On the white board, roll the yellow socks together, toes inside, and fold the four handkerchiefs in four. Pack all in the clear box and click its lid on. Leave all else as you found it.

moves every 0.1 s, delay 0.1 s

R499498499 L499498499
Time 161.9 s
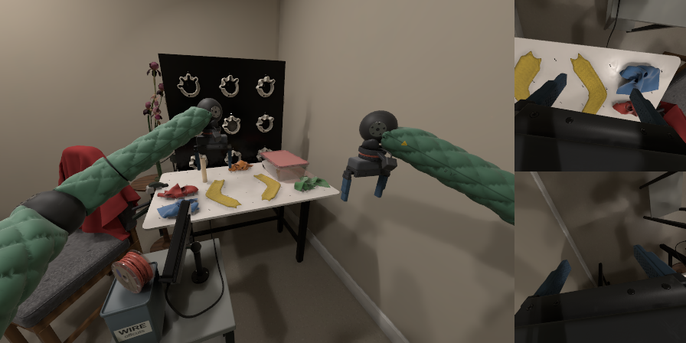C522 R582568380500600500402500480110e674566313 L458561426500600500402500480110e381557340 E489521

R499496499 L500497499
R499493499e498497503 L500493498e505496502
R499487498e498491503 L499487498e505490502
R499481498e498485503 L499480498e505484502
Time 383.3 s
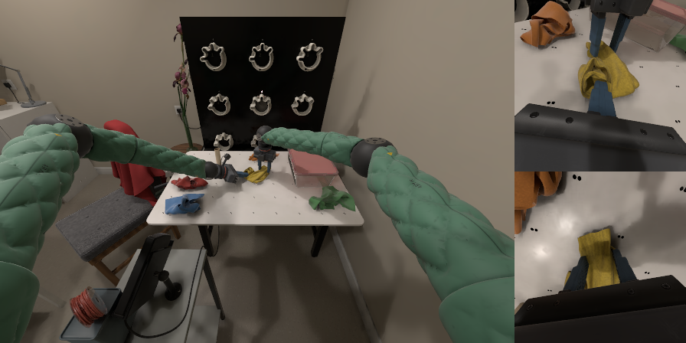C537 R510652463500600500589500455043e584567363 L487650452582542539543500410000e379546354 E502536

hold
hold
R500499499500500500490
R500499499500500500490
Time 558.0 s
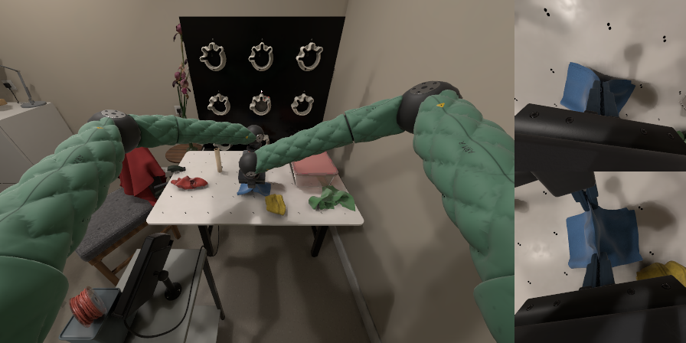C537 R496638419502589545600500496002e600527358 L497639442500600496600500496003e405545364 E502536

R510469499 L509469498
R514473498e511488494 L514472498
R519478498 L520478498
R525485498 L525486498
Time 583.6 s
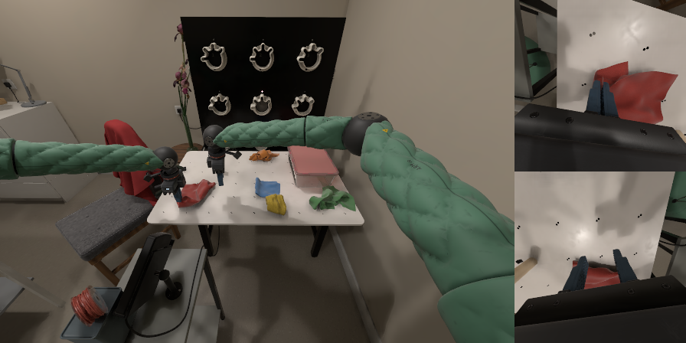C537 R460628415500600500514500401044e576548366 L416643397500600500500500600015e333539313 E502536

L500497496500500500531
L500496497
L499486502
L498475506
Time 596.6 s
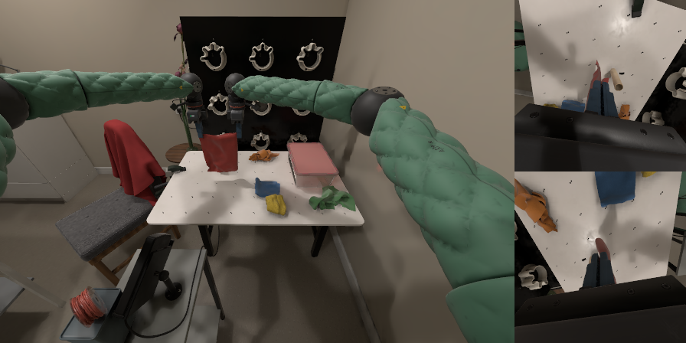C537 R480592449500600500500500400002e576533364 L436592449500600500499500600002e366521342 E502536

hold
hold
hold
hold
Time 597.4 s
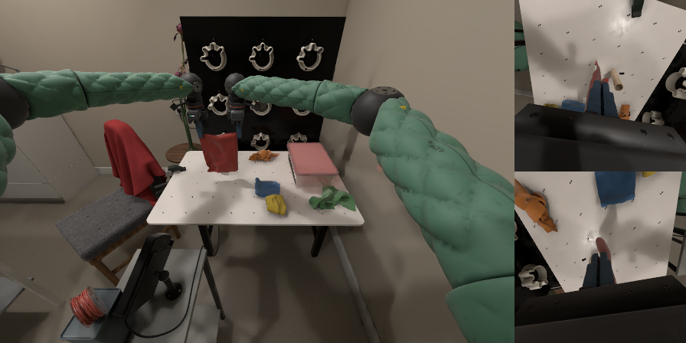C537 R480592449500600500500500400002e576533364 L436592449500600500499500600002e366521342 E502536

hold
R501499498 L503490497
R502499496 L506481496
R502500494 L510469494
R503499493 L513461493e514486505
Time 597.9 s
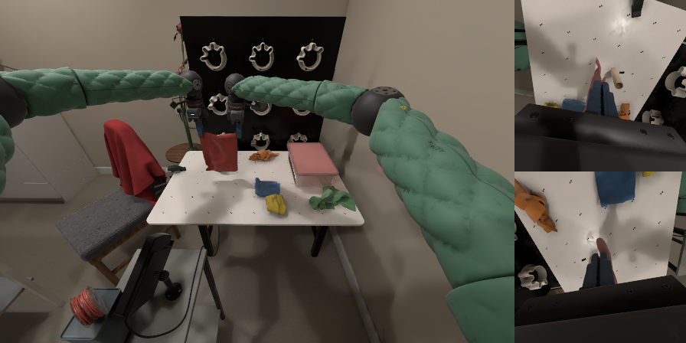C537 R480592448500600500500500400002e577533364 L437587448500600500499500600002e366518341 E502536

R503500492 L514456492
R503500492 L514457492
R502500494 L511466494
R501500495 L508476496
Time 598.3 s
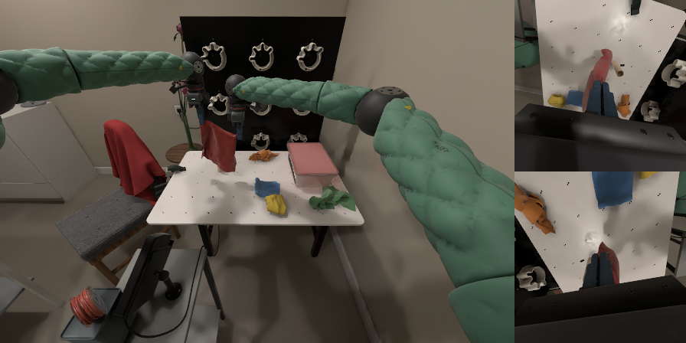C537 R481592446500600500500500400002e579533364 L442571445500600500499500600002e368510341 E502536

R500500497 L504487497
hold
hold
hold
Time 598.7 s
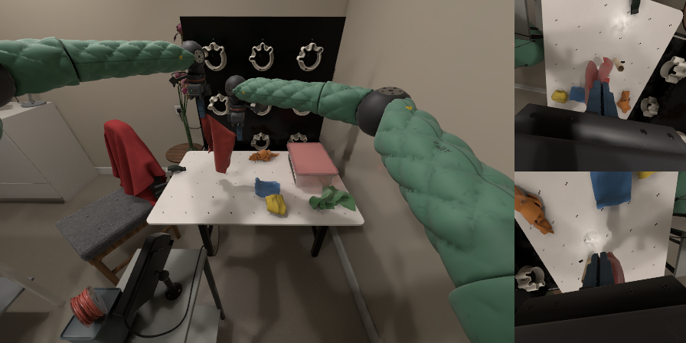C537 R481593445500600500500500400002e579533364 L443567445500600500499500600002e369509340 E502536

hold
hold
hold
hold
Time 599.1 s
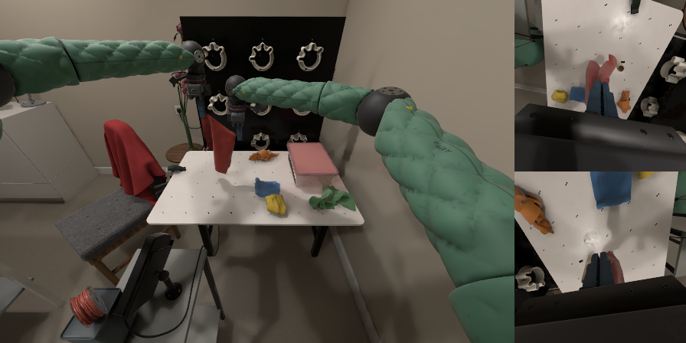C537 R481593445500600500500500400002e579533364 L443567445500600500499500600002e369509340 E502536

L501498499
hold
hold
hold
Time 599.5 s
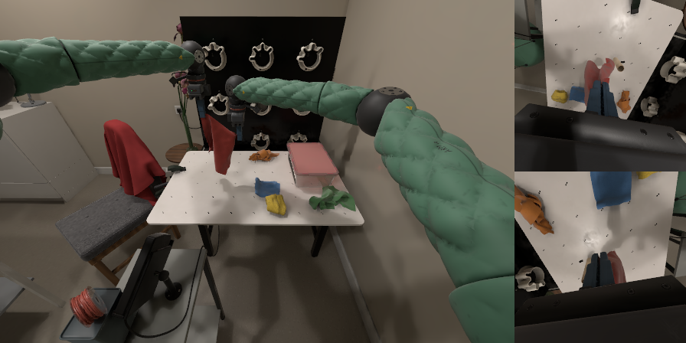C537 R481593445500600500500500400002e579533364 L443567445500600500499500600002e369509340 E502536

hold
hold
hold
hold
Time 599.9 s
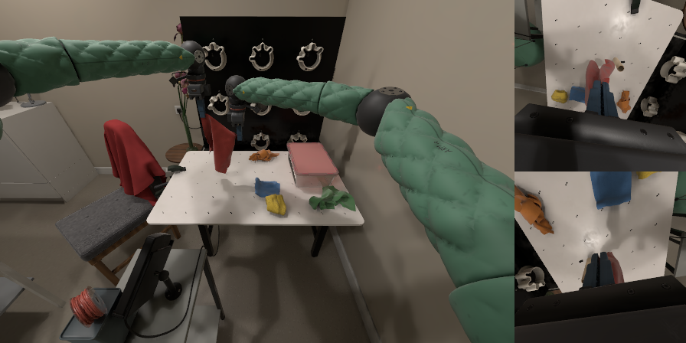C537 R481593445500600500500500400002e579533364 L443567445500600500499500600002e369509340 E502536

hold
hold
hold
hold
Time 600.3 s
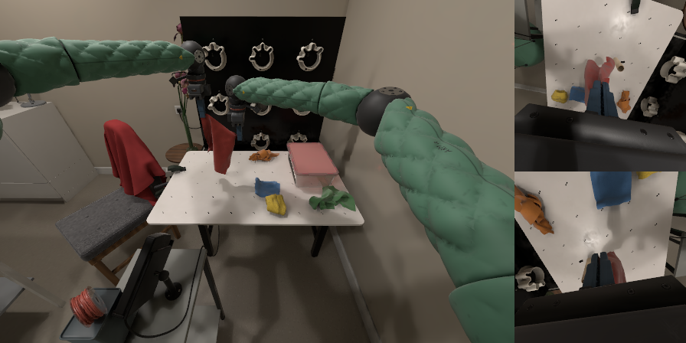C537 R481593445500600500500500400002e579533364 L443567445500600500499500600002e369509340 E502536

hold
hold
hold
hold
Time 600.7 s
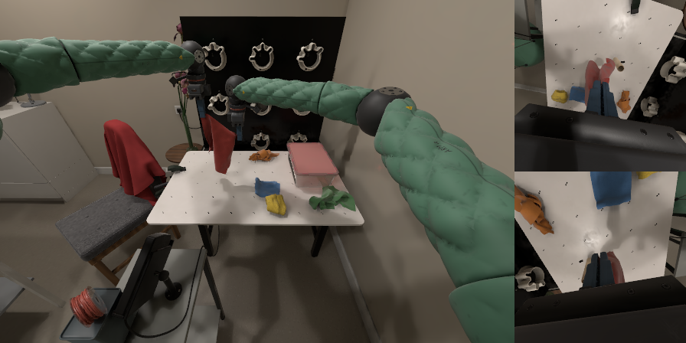C537 R481593445500600500500500400002e579533364 L443567445500600500499500600002e369509340 E502536

hold
L499503499
R501499500 L497509500
R501499502 L494519502
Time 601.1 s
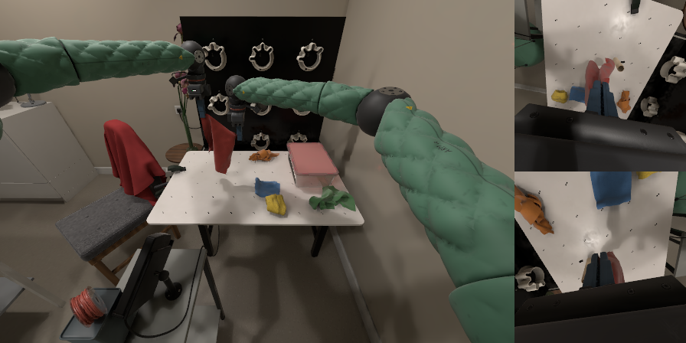C537 R481593445500600500500500400002e579533364 L443568445500600500499500600002e369510341 E502536

R501499503 L492526503
R502499504 L490534504
R502499504 L489535504
R502499504 L489534504
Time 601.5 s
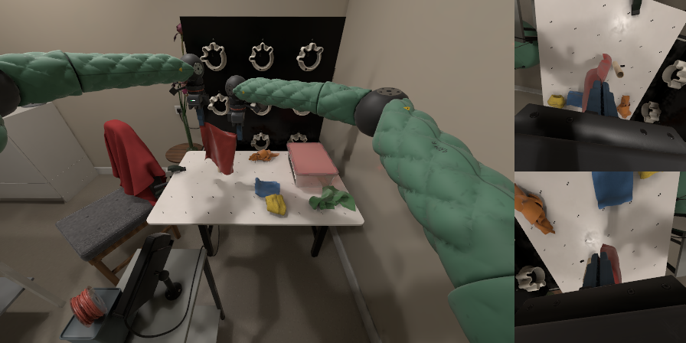C537 R481593447500600500500500400002e578533364 L439580447500600499499501600002e367516341 E502536

R501498503 L490532503
R501498502 L493522502
R501498501 L495515501e507512508
Le509506508
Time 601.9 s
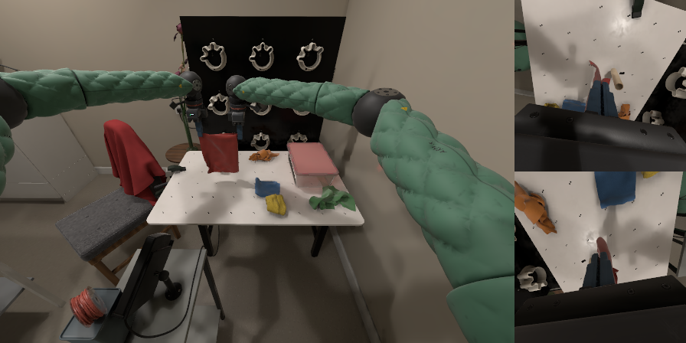C537 R481593448500600500500500400002e577533364 L435592448501600500499500600002e366521342 E502536

L500500499
hold
hold
hold
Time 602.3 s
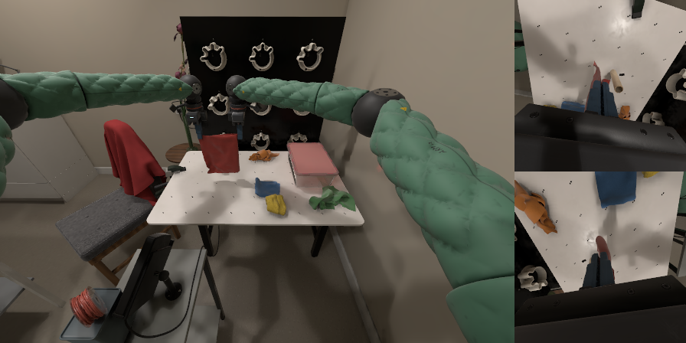C537 R481593449500600500500500400002e577534364 L435593449501600500499500600002e365521342 E502536

hold
hold
L501498498
hold
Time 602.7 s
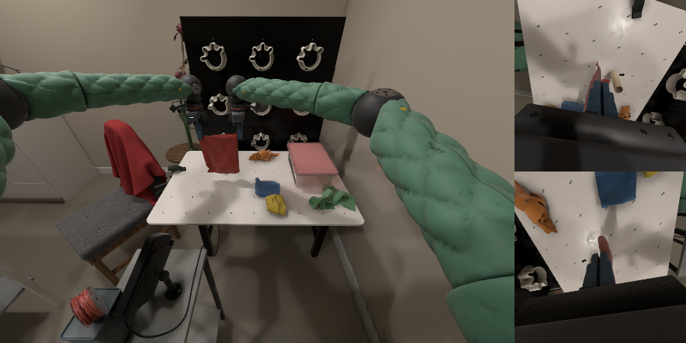C537 R481593449500600500500500400002e577534364 L435593449501600500499500600002e366521342 E502536

hold
hold
hold
hold
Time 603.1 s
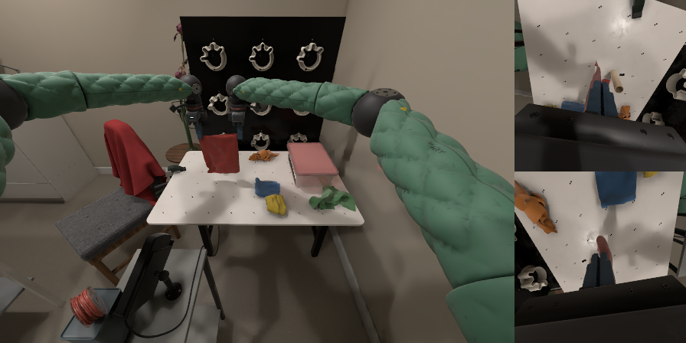C537 R481593449500600500500500400002e577534364 L435593448501600500499500600002e365521342 E502536

hold
hold
hold
hold
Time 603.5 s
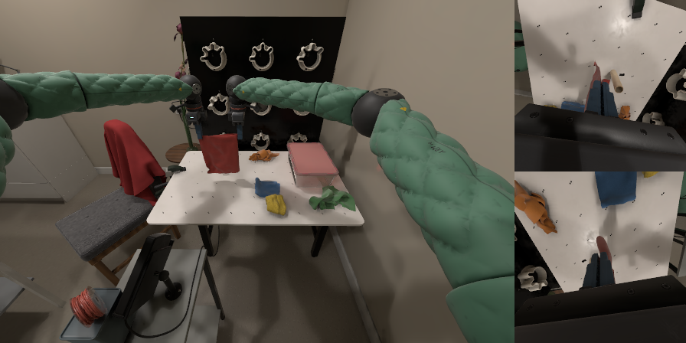C537 R481593449500600500500500400002e577534364 L435593448501600500499500600002e365521342 E502536

hold
hold
hold
hold
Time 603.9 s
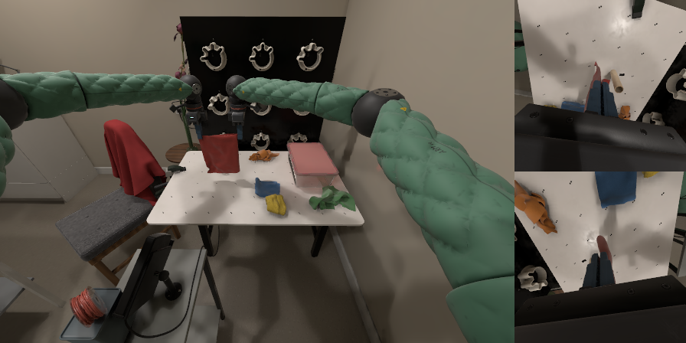C537 R481593449500600500500500400002e577534364 L435593448501600500499500600002e365521342 E502536

hold
R502506495 L501505496
R502514492 L501513493
R502521489 L500521489
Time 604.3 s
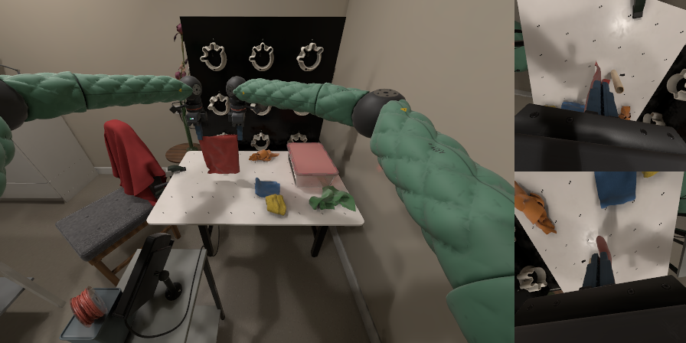C537 R481596448500600500500500400002e578535364 L435596447501600500499500600002e365522342 E502536

R501523486 L500524486
R501521484501500500500 L500522483501500501500
R501516483e502510500 L500516483
R501512481502500500500 L500511481502500500500
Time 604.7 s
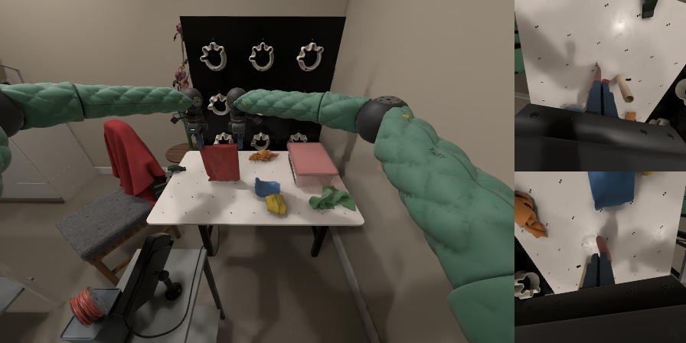C537 R481606441500600501500501400002e582538364 L435606441500600501499499600002e361525339 E502536

R501510480 L500510480502500500500
R501512477502500500500 L500512478502500500500
R501515476 L500514476
R502520473502500500500 L500519473502500500500
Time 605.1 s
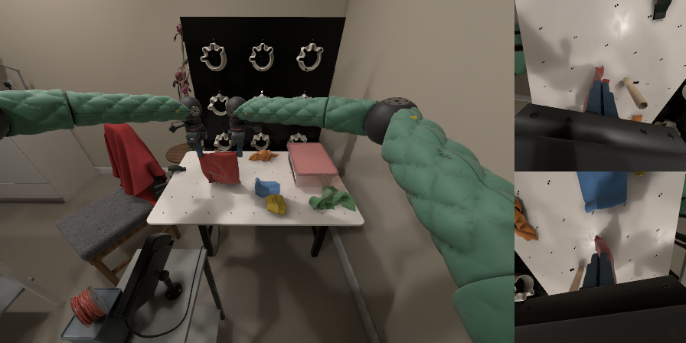C537 R481611434500600503500503400002e587539363 L435611434500600503500497600002e355527336 E502536

R501524469503500500500 L500524469503500500500e489511493
R501528466504500500500 L500528466504500501500e489510492
R501531463504500500500 L500531464504500501500
R501533463503500500500 L500533463504500500500
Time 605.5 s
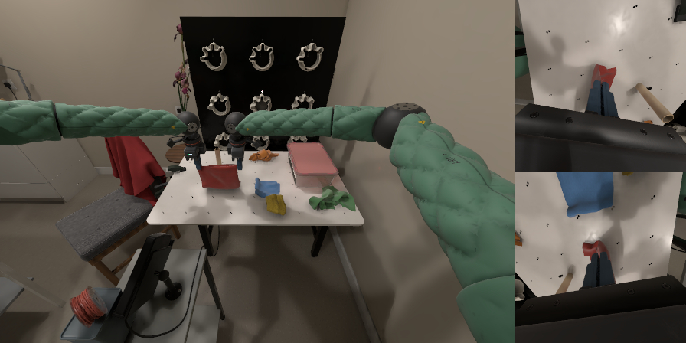C537 R481622421500600508500508400002e594542362 L435622421500600508500492600002e349530330 E502536

R501533463503499500500 L500534463504500500500
R501533464504499500500 L499534464503500500500
R501531466504500500500e502515500 L500531467503500500500e494514496
R501525472e499512500 L500524472e498508499
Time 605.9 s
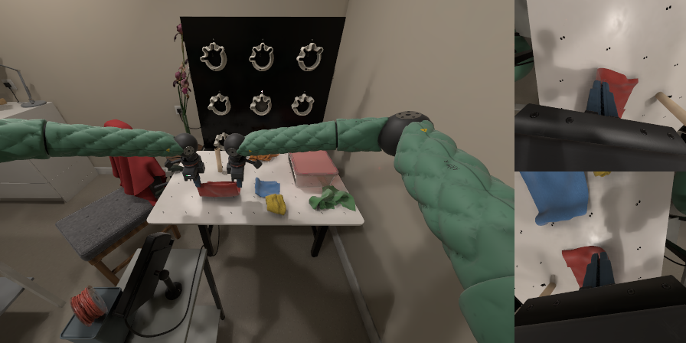C537 R481635407500599514500514401002e598547362 L435635407500599513500487599002e343535325 E502536

R501519478501500500500 L500518478502500501500e499510500
R501514483501500500500e499518500 L500514482e497512499
R501514483501500500500e505543497 L500514483501500500500e498512499
R501514482502500500500e511571492 L500513483502499500500e498509499
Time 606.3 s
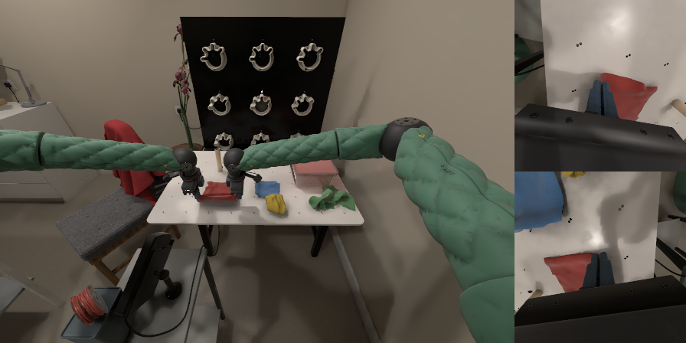C537 R481643400500599515500515401002e600555361 L435643400500599515500485599002e340538323 E502536

R502517481502500500500e510583488 L500516482502499500500e498510500
R502511486502500500500e503558490 L501511486502500500500
Re499528495
R500499498 L500499497
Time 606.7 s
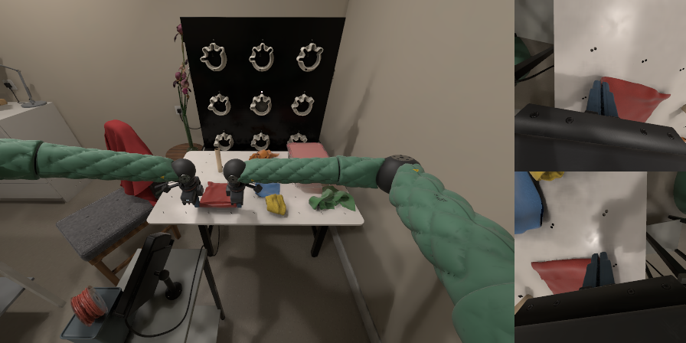C537 R481648395500599517500517401002e603578357 L435648395501598518500482598002e338540322 E502536

hold
hold
hold
R501497493501500500523e499515497 L500497494500500501523
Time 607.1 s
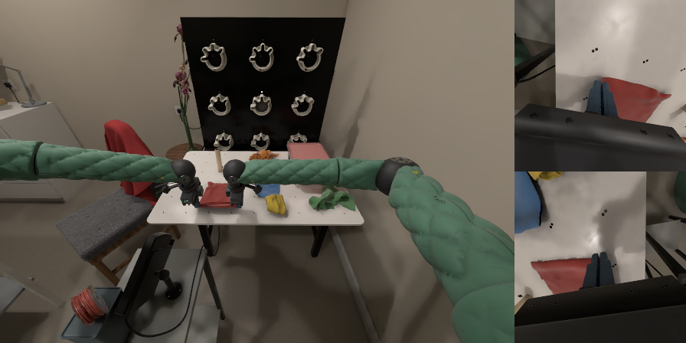C537 R481648395500599517500517401002e604578357 L435648395501598517500483598002e339540322 E502536

R501496487501500500540e500525494 L500496488500500501540
R501496483500500500539e500531492 L501495484500500500540
R501492485e499529492 L501492484500500500522
R501485488e498519495 L500484488
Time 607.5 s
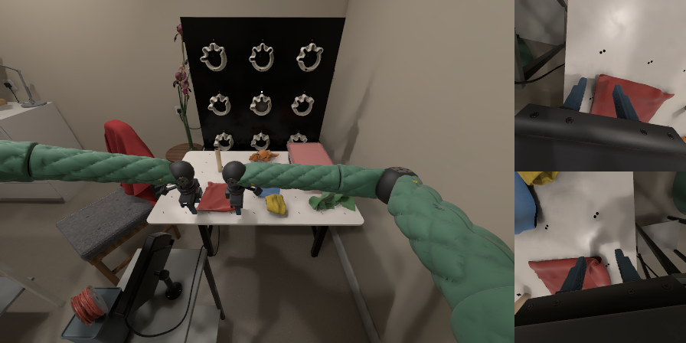C537 R481646389500599517500517401050e605588355 L435646389500598517500483598050e336540319 E502536

R501476494e497504500 L501475494
R500471498e497494503 L501471497
R500474498e496495503 L501474498
R501482499 L501483499
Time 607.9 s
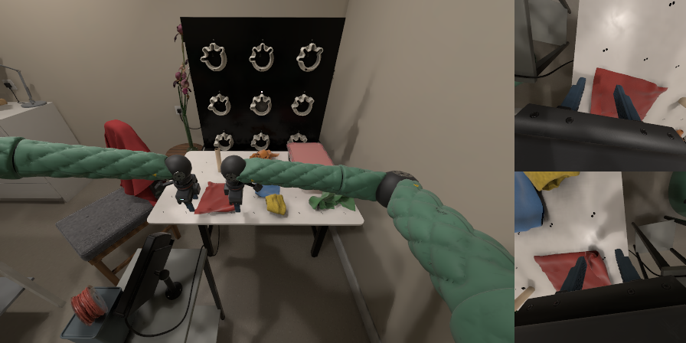C537 R481637388500598517500517402050e605587355 L435637388500598517500483598050e335536316 E502536

hold
hold
hold
hold
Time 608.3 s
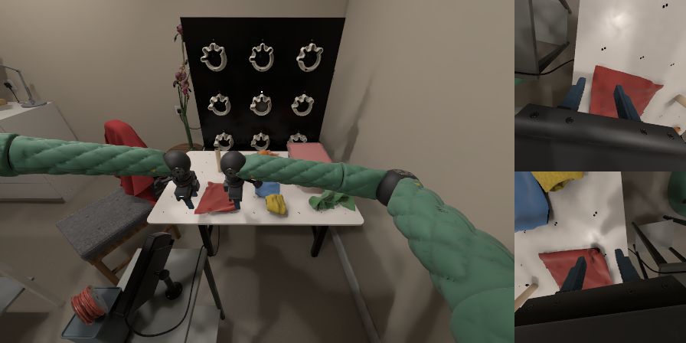C537 R481635388500599517500517401050e605587355 L435635388500599517500483599050e335536316 E502536

hold
R500498499
hold
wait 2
R499500505499500500500 L501499505499500500500
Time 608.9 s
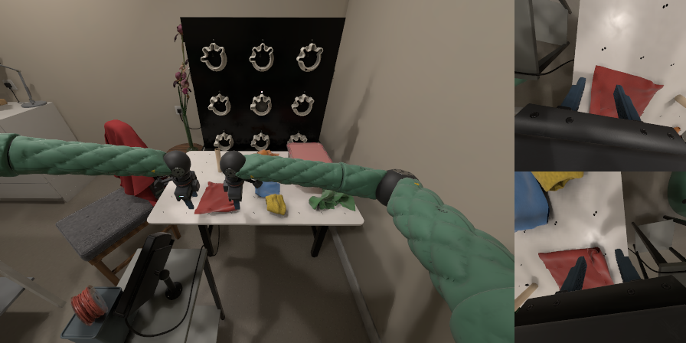C537 R481635388500599517500517401050e605587355 L435635388500599517500483599050e335536316 E502536

R497501512497500500497 L502500512497501500497
R494503524496501500500 L504503524496502500500
R491505534496501500500 L505505533496502500500
R489506544496500500500 L505506542496502501500e528503532
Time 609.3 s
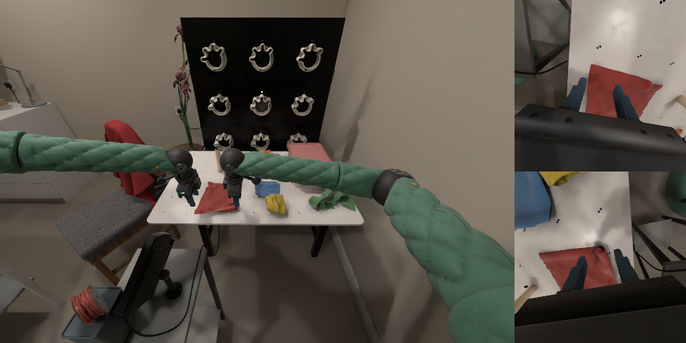C537 R479636396500599513500513401047e600587357 L436637395500599513502487599047e339536322 E502536

R488507548496500501500 L505506546496501501500e530504533
R488507550497501501500 L506506549496501500500e533506534
R488507550497501500500 L506506549496502500497e534509533
R489505545497500500497 L506506544497502500500
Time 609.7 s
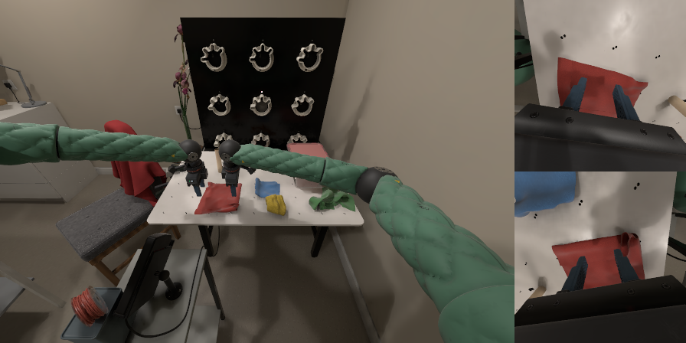C537 R473641417500600506499506400047e587586359 L438641416500600505504495600047e351537333 E502536

R490504541497500500500 L505504539497502500500
R493503529497500500500 L504503528497501500500
R495500518497500501500 L503501517497501501500
R498498508 L502499508
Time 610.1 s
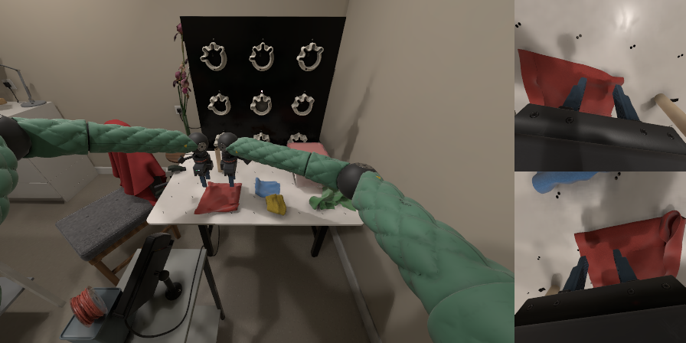C537 R470643429501600500499500400044e576585361 L439643428501600501506499600044e359540341 E502536

hold
hold
hold
hold
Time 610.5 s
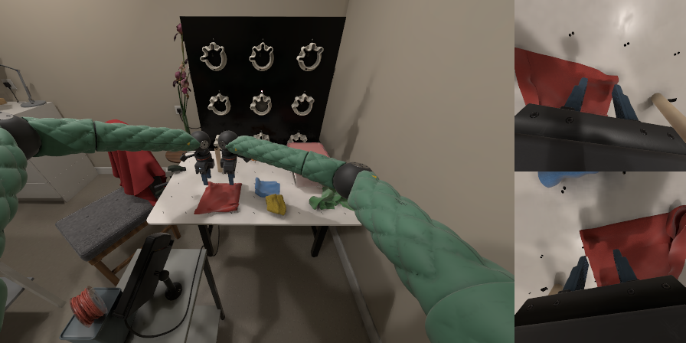C537 R470643431500600500499500400044e576585361 L439643430500600500506500600044e360540342 E502536

hold
hold
R501506501500501500500 L502506499
R501514503 L502514499
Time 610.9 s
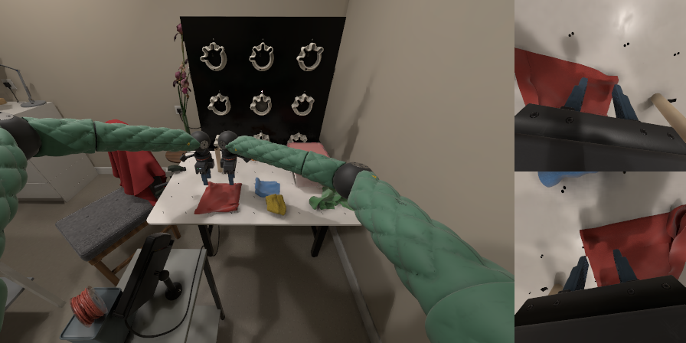C537 R470643431500600500499500400044e576585361 L439643430500600500506500600044e360541342 E502536

R502521504500501500500 L502520499
R502521504500501500500 L502521499
R501516501 L502516499
R501508499 L502509499
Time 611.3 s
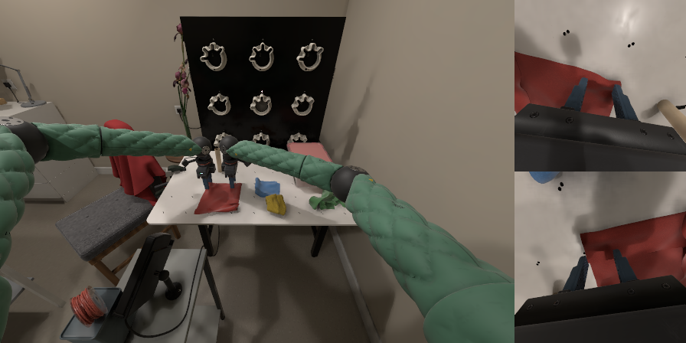C537 R470652433500600499497499400044e574589360 L440651430500600500506500600044e362545343 E502536

R501503498 L501504499
R501502499 L501502499
hold
hold
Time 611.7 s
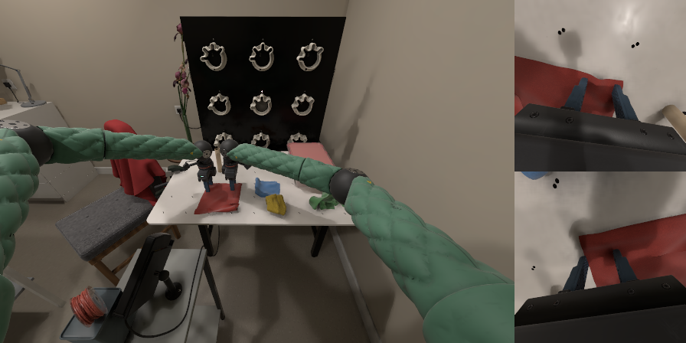C537 R470653433500600500497500400044e574590360 L440654430500600500506500600044e362546344 E502536

hold
R501500499500501500491 L501499499500500500494
hold
R501500499500500500500
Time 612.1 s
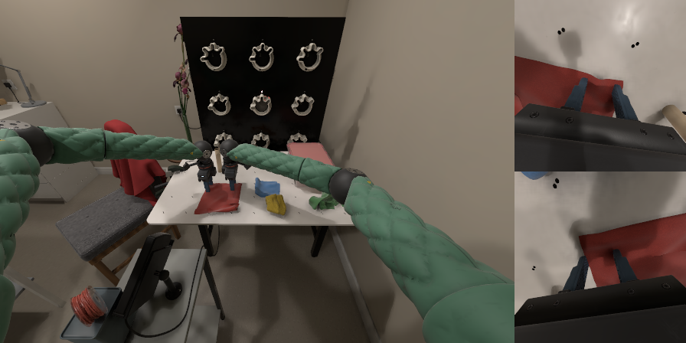C537 R470653434500600500496500400044e573590360 L440654430500600500506500600040e362546344 E502536

hold
R501500498500500500503
hold
R501500498500500500497 L501499499500500500494
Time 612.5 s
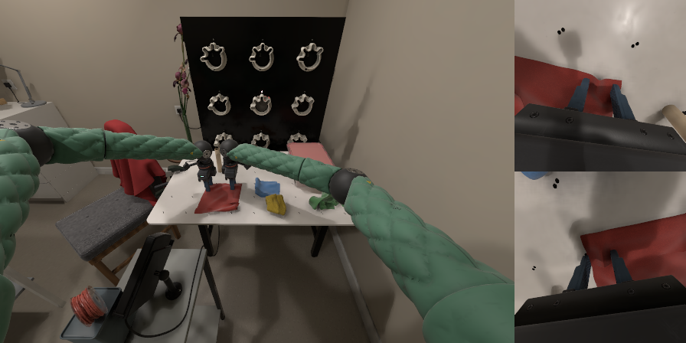C537 R470653433500600500497500400038e574590360 L440654430500600500506500600038e362546344 E502536

Le507504505
hold
hold
hold
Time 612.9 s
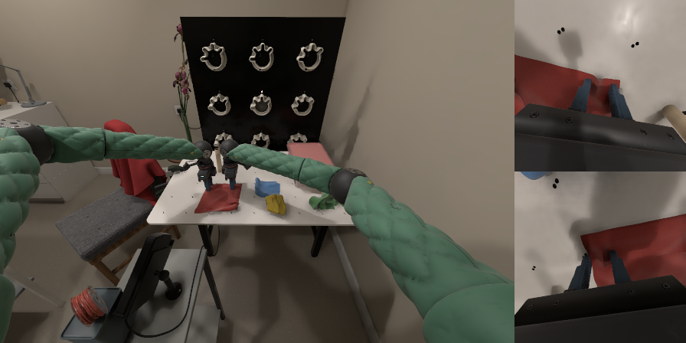C537 R470654433500600500497500400032e574590360 L440654430500600500506500600032e362546344 E502536

R501500499500500500492 L501499498500500500494
hold
R501500499500500500503
L500499499
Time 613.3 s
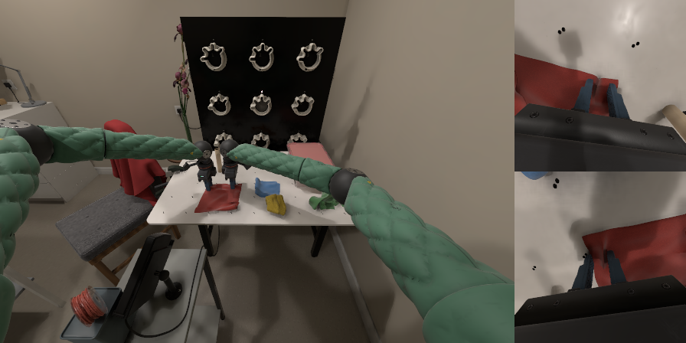C537 R470654434500600500497500400024e574590360 L440654430500600500506500600026e362546344 E502536

R501500498500500500496 L500499499500500500494
hold
hold
hold
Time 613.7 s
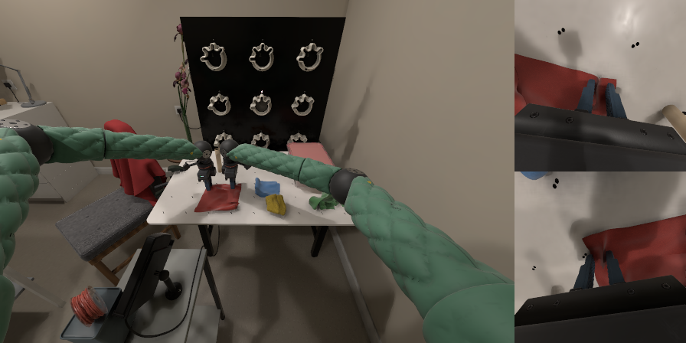C537 R470654433500600500497500400021e574590360 L440654430500600500506500600020e362546344 E502536

R501500499500500500493 L501499499500500500495
hold
hold
hold
R501500499500500500496 L501499499500500500495
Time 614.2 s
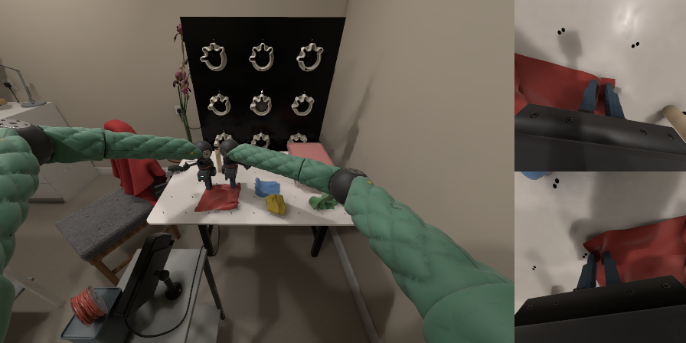C537 R470654433500600500497500400014e574590360 L440654430500600500506500600015e362546344 E502536

hold
hold
hold
R501500498500500500496 L501499499500500500497
L501499499500500500497
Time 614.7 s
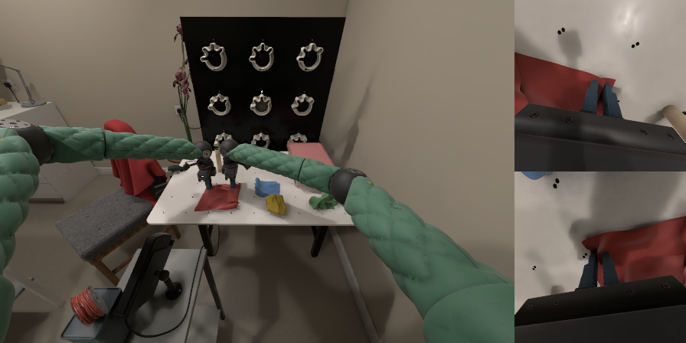C537 R470654433500600500497500400004e574590360 L440654430500600500506500600006e362546344 E502536

R501500499500500500504
hold
R501500499500500500495 L501499499500501500497
hold
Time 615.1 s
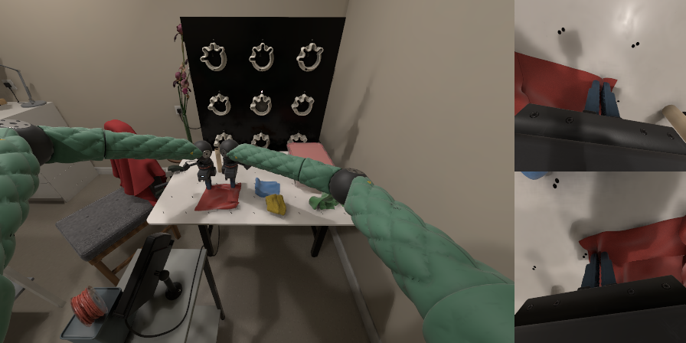C537 R470654434500600500497500400005e574590360 L440654430500600500506500600002e362546344 E502536

hold
hold
hold
R501499498 L500498499500500500504
L500497499
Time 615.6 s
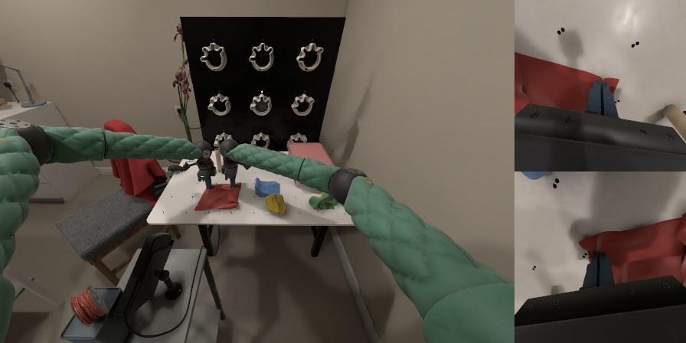C537 R470653433500600500497500400002e574590360 L440654430500600500507500600002e362546344 E502536

hold
R501498499
hold
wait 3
R506490498500492500500 L500489499500496501500
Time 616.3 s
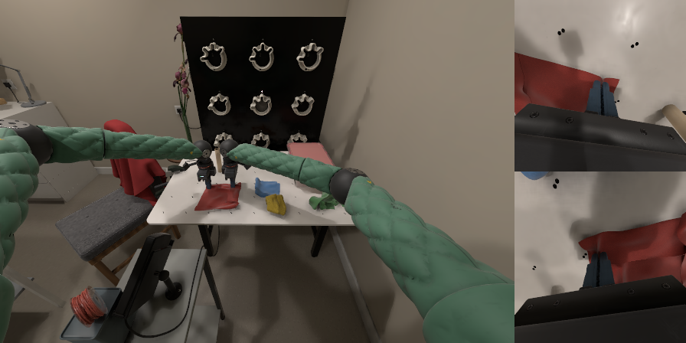C537 R470653433500600500497500400002e574590360 L440654430500600500507500600002e362545343 E502536

R511480497500485500500 L499479499500493501500
R515471497500482500500 L498471499501492500500
R514469497499482500500 L496469499500492500500
R512472498499482500500 L496472500
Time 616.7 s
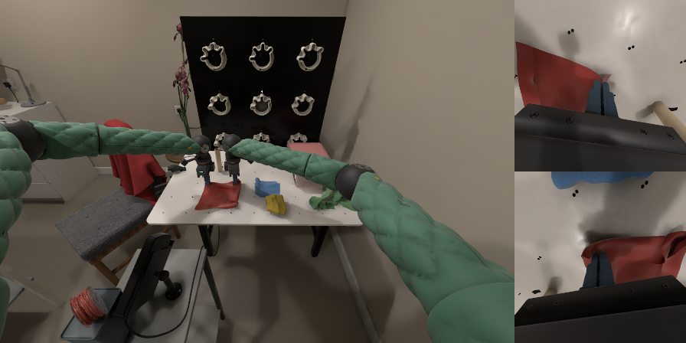C537 R475644432500600500520500402002e580584361 L438644430500600500496500600002e360541341 E502536

R508477498500482500500 L497479500e505494503
R507482500500481500500 L498484501
R506483500500481500500 L499484502
R506483501500482500500 L499486501500501500500
